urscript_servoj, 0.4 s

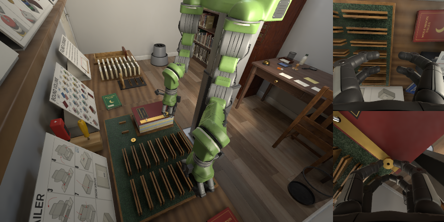R joints -52 -6 71 47 60 -147 -112, 357 156 116, -1 0 -100, -73 -69 1, 18, tips 19 -17 146, 18 17 146, -18 6 142, -18 -4 142. L joints 44 8 71 31 125 140 -8, 437 546 142, 0 1 -100, -1 100 1, 36, tips 18 27 131, 18 -26 131, -18 -26 130, -18 26 131. Torso joints 726. Base. Camera 655 717 695, -33 -67 -66, -91 40 5
servoj([-0.9043, -0.0981, 1.2352, 0.8203, 1.0394, -2.5660, -1.9587]) # right
rq_move(219) # right
set_thumb([0.019, -0.017, 0.146]) # right
set_index([0.018, 0.017, 0.146]) # right
set_middle([-0.018, 0.006, 0.142]) # right
set_ring([-0.018, -0.004, 0.142]) # right
servoj([0.7667, 0.1312, 1.2384, 0.5404, 2.1866, 2.4431, -0.1364]) # left
rq_move(181) # left
set_thumb([0.018, 0.027, 0.131]) # left
set_index([0.018, -0.026, 0.131]) # left
set_middle([-0.018, -0.026, 0.130]) # left
set_ring([-0.018, 0.026, 0.131]) # left
set_torso([0.726])
set_base([0.000, 0.000, 0.0000])

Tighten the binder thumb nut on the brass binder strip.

servoj([-0.8833, -0.0775, 1.3505, 0.6091, 0.9164, -2.4033, -1.1978]) # right
rq_move(250) # right
set_thumb([0.019, 0.004, 0.137]) # right
set_index([0.018, -0.014, 0.131]) # right
set_middle([-0.018, -0.011, 0.133]) # right
set_ring([-0.018, 0.013, 0.133]) # right
rq_move(182) # left
set_thumb([0.018, 0.026, 0.131]) # left
set_index([0.018, -0.027, 0.131]) # left
set_base([0.000, 0.000, -0.0001])
